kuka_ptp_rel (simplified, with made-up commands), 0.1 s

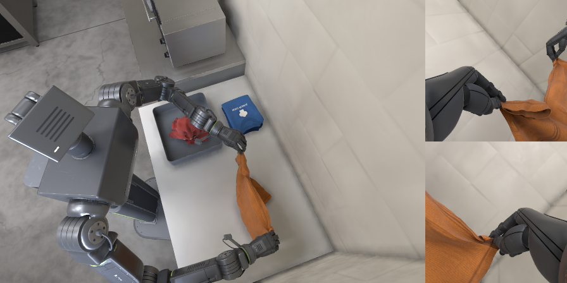R joints 19 31 -19 95 54 -31 -18, 617 -179 272, 52 29 -80, 70 39 59, 0, tips 11 47 100, 19 44 106, 3 38 105, -11 38 102, -23 40 92. L joints 11 44 -28 132 15 -39 32, 497 112 353, 57 -32 -76, -66 37 -65, 0, tips 10 -39 103, 19 -40 105, 3 -40 107, -11 -38 102, -23 -40 92. Torso joints 899. Base. Camera 450 -215 1208, -7 39 -92, 100 6 -5

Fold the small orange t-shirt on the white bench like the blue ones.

R: PTP_REL {A1 2.08, A2 -1.17, A3 -0.12, A4 -1.35, A5 -0.21, A6 0.01, A7 -0.14}
L: PTP_REL {A1 2.98, A2 0.12, A3 -0.05, A4 -1.24, A5 2.06, A6 -1.00, A7 -0.22}
